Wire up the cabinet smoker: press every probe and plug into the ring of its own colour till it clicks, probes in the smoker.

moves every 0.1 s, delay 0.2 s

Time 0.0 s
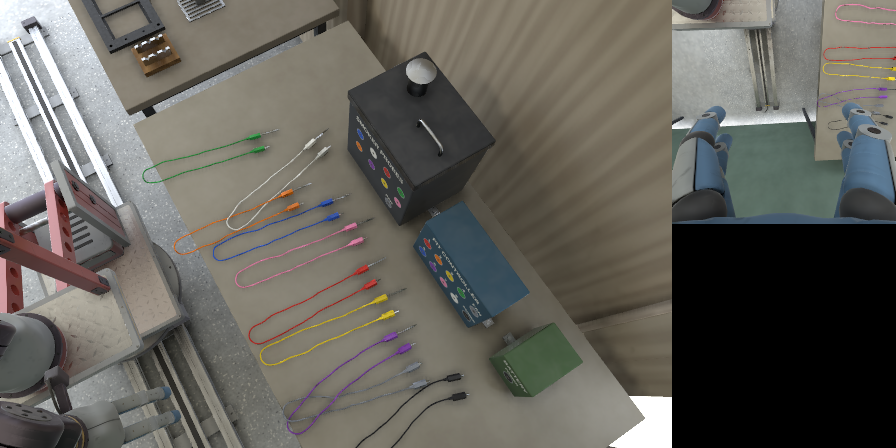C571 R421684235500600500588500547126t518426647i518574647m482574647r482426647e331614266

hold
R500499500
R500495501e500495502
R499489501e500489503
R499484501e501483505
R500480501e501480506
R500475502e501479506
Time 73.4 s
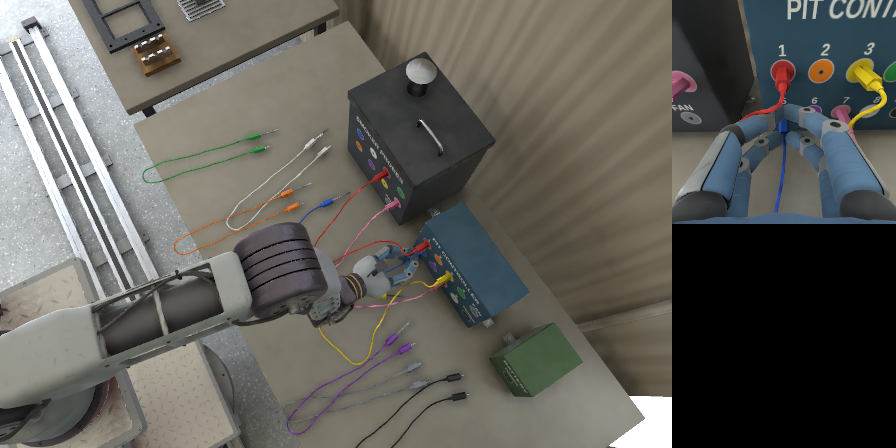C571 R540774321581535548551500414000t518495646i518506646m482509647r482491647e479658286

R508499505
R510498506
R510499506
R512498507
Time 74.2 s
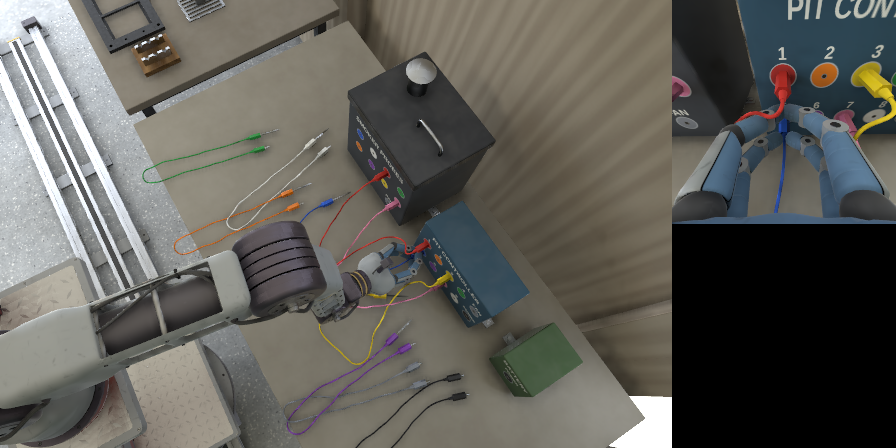C571 R542774322580537548551500414000t518495646i518506646m482509646r482491647e478658287

hold
R504499502m500485494
R498499499t500505497i500491495m500490495r500511495
R492495495t500493500i500504499m500502499r500499499
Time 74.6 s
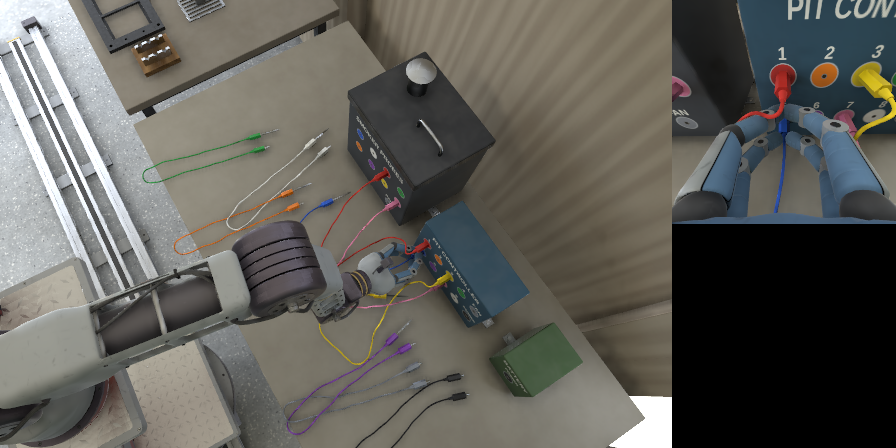C571 R542774322580536548551500414000t518495646i518506646m482509647r482491647e478658287

R485489491501501499500t500484500i500515500m500512500r500488500
R480477488500506500500t500483501i500517501m500516501r500484501
R479468488500511500500t500488500m500513501r500487501
R479464488500515499500t500493500
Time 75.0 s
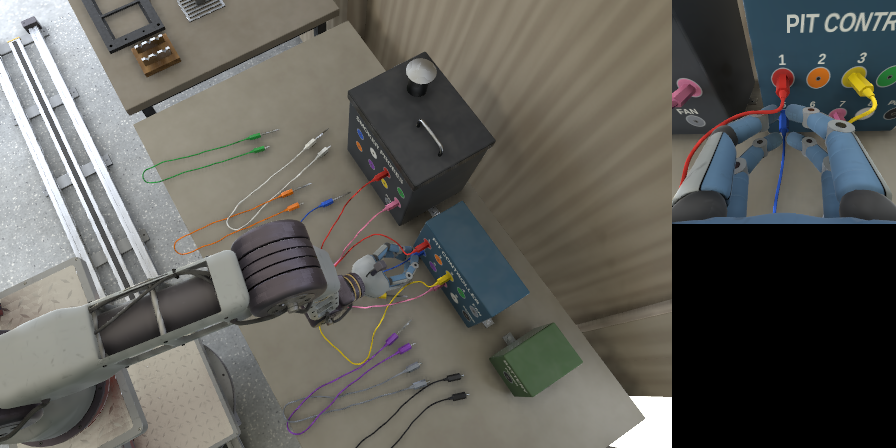C571 R537769319582535545548500412019t518482647i518517646m482517646r482483646e478652287

R480469487500517499500i500502500m500502500
R478482483500519500500
R476497479500519500500
R476513479500519500500
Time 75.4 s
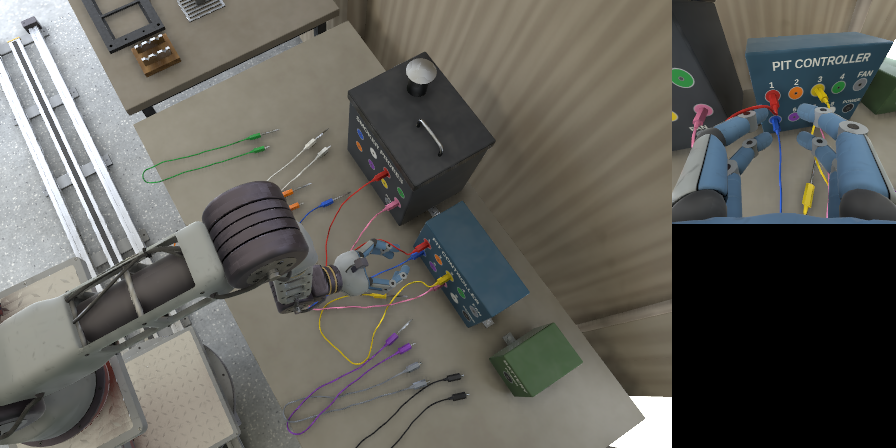C571 R528757312590535525526500404032t518475647i518523647m482523647r482477647e471640296

R480526481500519500500t500502500
R488537486500516499500
R495544490500512499500
R500540495500507500500
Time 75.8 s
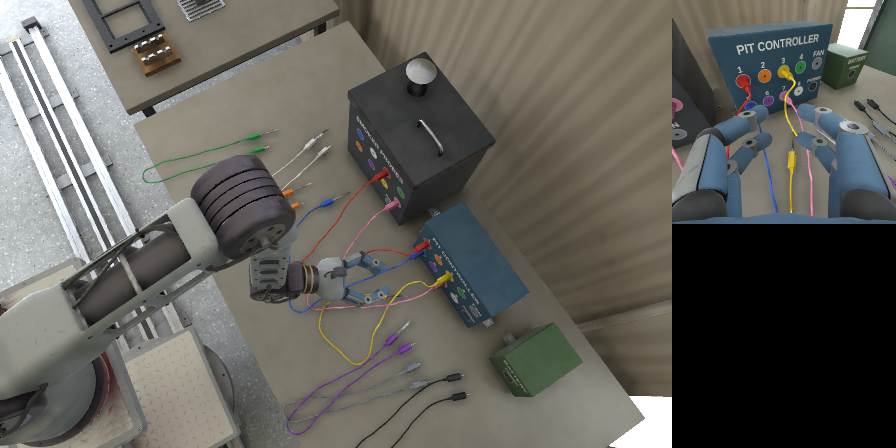C571 R520766304594534501501500400031t518476647i518523647m482523647r482477647e467650307

R502530498
R502516500
hold
R500501500
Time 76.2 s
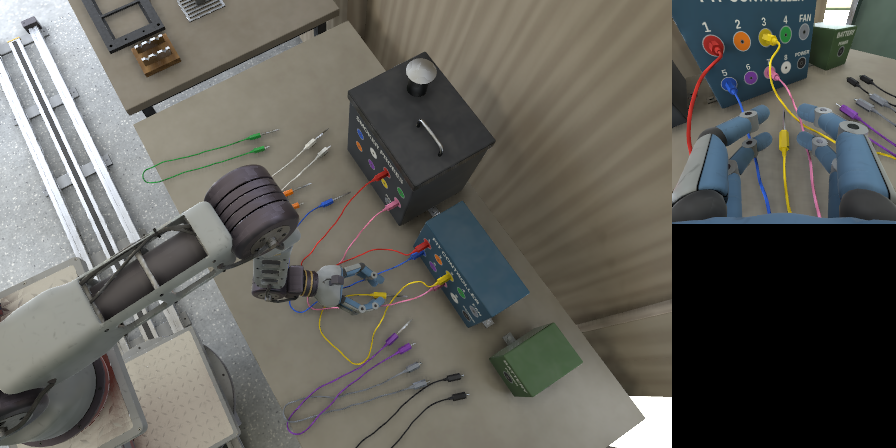C571 R520779302594534495495500400030t518477647i518523647m482523647r482477647e467663309

hold
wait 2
R498504500t500504500i500496500m500497500r500504500
R496508501t500505500i500495500m500495500r500505500
R497510501t500505500i500495500r500505500
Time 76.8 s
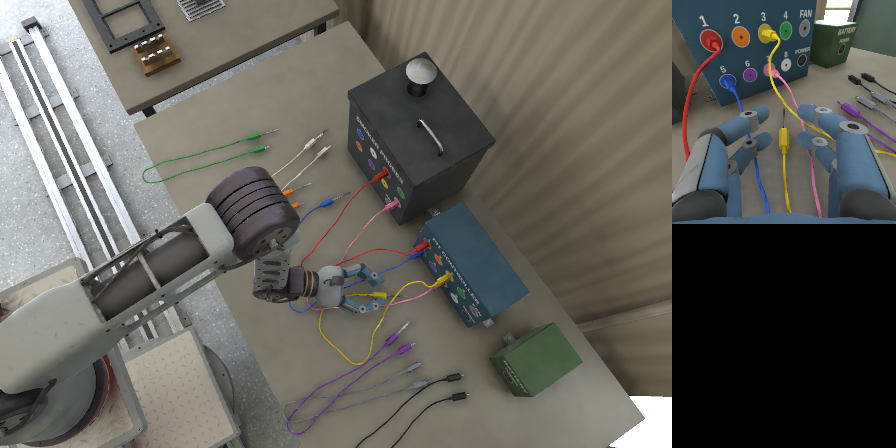C571 R520780302594534495495500400029t518478647i518522647m482523647r482478647e467664309

R499510501t500504500i500496500m500495500r500504500
R500509500t500503499i500495499m500495499r500505499
R500507500t500501500i500499500m500499500r500501500
R501504500t500502499i500498499m500498499r500502499
